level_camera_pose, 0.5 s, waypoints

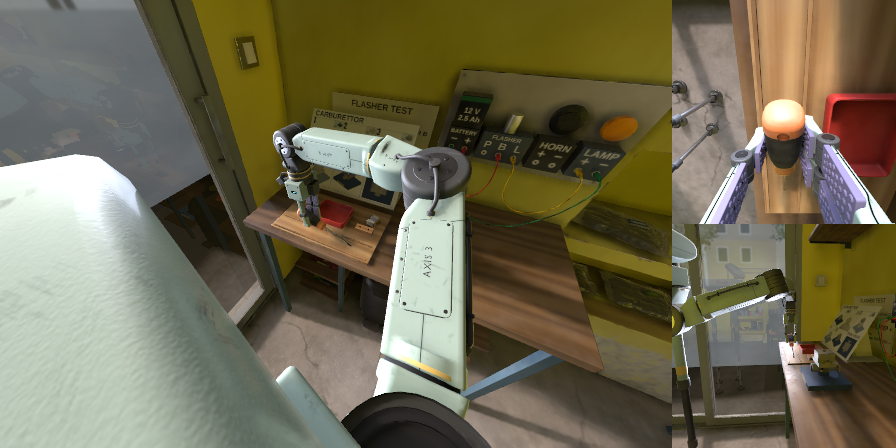R -81 478 528, 11 99 -6, 46 0 89, 31. Base. Camera 1351, 0 69 72, 100 0 0
R480619382511599494546500589031 B500500500

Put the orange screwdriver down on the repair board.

R478629383500600500546500589026
